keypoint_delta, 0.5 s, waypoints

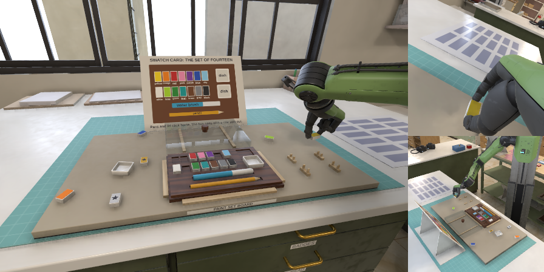R 341 257 553, 2 96 28, 94 -11 31, 14, tips 15 27 124, 16 67 126, 6 45 64, -10 42 56. Camera 337, 1 44 90, 100 -1 0

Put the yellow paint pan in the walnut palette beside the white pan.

R382499515501499501472502500t501513497i502487497m500501499r500501499
